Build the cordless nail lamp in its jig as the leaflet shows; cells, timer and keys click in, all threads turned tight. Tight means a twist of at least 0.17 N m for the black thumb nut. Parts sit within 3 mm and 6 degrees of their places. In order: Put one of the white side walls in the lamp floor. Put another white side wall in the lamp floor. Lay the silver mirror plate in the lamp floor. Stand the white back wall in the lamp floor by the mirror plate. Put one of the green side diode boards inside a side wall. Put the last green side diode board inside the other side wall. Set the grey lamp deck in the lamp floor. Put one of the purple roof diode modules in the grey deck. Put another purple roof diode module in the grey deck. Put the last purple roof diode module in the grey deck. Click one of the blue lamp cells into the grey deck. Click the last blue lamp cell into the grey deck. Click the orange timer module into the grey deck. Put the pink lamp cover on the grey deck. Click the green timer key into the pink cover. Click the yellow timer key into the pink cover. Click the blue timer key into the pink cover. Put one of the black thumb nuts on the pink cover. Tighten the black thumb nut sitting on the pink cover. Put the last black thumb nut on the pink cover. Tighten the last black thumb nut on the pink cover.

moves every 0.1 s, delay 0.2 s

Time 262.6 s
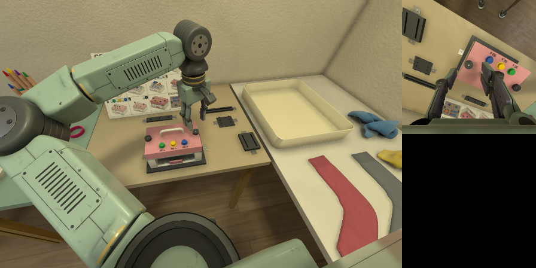C548 R497586347500600501419501441060e424545296

R504501479
R503505486
R502504493
R500502498
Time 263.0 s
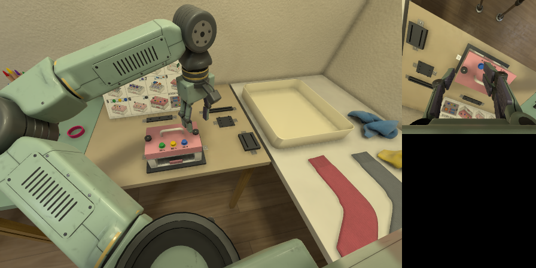C548 R498582338500600501419501441060e422544293

R500501500500500500500
hold
R500500500
hold
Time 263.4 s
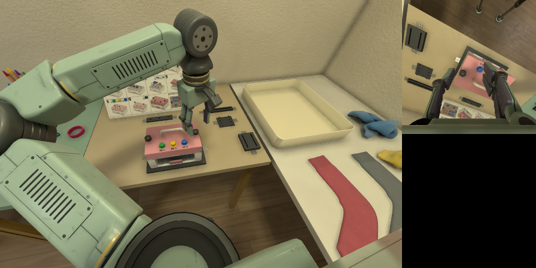C548 R498583337500600501419501441060e422544293

hold
hold
hold
hold
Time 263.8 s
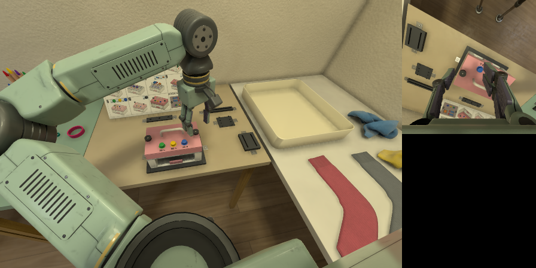C548 R498583337500600501419501441060e422544293

hold
hold
hold
hold
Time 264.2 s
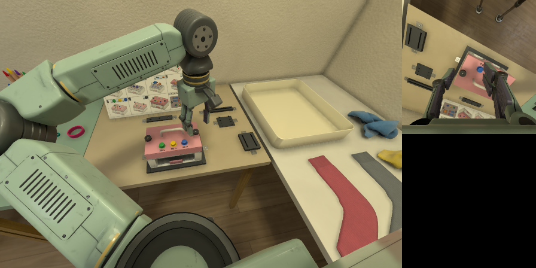C548 R498583337500600501419501441060e422544293

done
